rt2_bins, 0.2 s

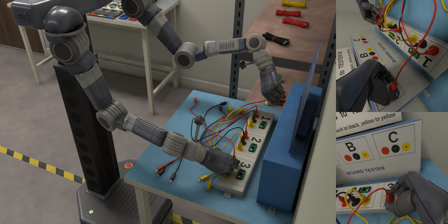R 623 -116 47, 21 73 -65, 96 -26 2, 9, tips 15 30 124, 16 64 126, 6 44 74, -10 40 66, -21 39 59. L 715 179 136, 70 19 -69, -1 97 25, 11, tips 15 -28 124, 15 -65 125, 6 -43 74, -10 -40 66, -21 -39 60. Base. Camera 850 -964 896, -39 70 -59, 89 45 -5

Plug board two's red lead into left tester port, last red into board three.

0 128 128 128 128 128 128 231 128 128 128 128 128 128 128 128 128 128 128 128 128 128 128 128 128 128 128 128 128 236 128 124 128 128 131 128 128 128 128 128 128 128 128 128 128 128 128 128
